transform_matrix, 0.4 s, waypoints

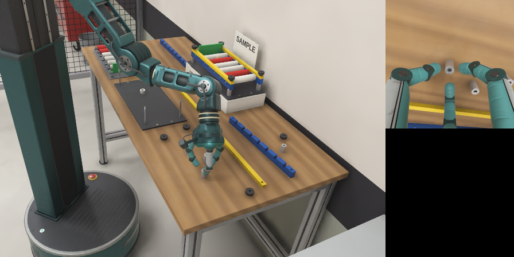R 615 -130 47, 0 0 -100, -47 88 0, 36, tips 0 -26 152, 23 13 152, -23 13 152. Base. Camera 829 -926 756, -26 78 -57, 93 36 7
matrix: -0.881 -0.474 0.000 0.615 -0.474 0.881 0.001 -0.130 -0.001 0.001 -1.000 0.047; gripper: 0.036; thumb: 0.000 -0.026 0.152; index: 0.023 0.013 0.152; middle: -0.023 0.013 0.152
base: 0.000 0.000 0.000

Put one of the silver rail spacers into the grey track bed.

matrix: -0.881 -0.474 0.000 0.616 -0.474 0.881 0.004 -0.131 -0.001 0.003 -1.000 0.040; gripper: 0.030; thumb: 0.000 -0.021 0.152; index: 0.020 0.011 0.152; middle: -0.020 0.011 0.152
